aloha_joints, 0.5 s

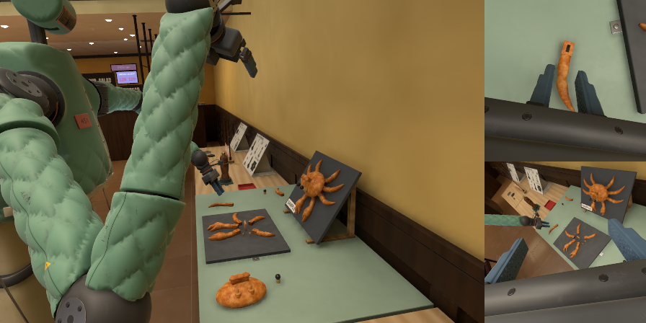R joints 41 43 1 133 -83 86 20, 586 -229 1520, 36 82 -45, 79 -52 -32, 110. L joints 83 88 -126 118 47 -25 -148, 550 535 936, 47 -18 -87, -37 -93 0, 29. Torso joints 910. Camera 527 -973 1469, 9 97 -24, 99 -11 -6
[1.442, 1.536, -2.191, 2.051, 0.814, -0.436, -2.587, 0.27, 0.717, 0.746, 0.012, 2.318, -1.450, 1.505, 0.345, 1.00, 0.910]

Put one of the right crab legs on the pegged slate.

[1.358, 1.443, -2.178, 1.976, 0.673, -0.382, -2.419, 0.27, 0.717, 0.746, 0.011, 2.318, -1.450, 1.505, 0.346, 1.00, 0.910]
